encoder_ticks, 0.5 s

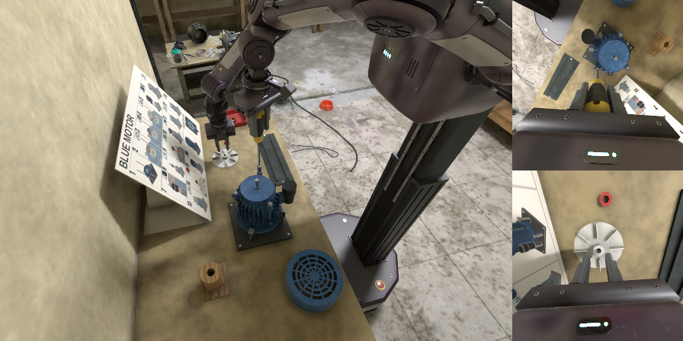R joints 75 36 -122 58 -48 9 30, 535 -337 64, 1 0 -100, -100 1 -1, 26. L joints 117 -2 -115 89 -66 28 -59, 446 -62 365, -1 2 -100, 87 49 0, 33. Torso joints 911. Base. Camera 577 473 821, -14 -65 -75, -97 25 -3
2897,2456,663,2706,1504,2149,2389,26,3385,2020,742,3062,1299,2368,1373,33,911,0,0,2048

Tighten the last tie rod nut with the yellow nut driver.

2896,2455,663,2705,1505,2150,2388,26,3337,2037,793,3045,1243,2336,2060,0,911,0,0,2048
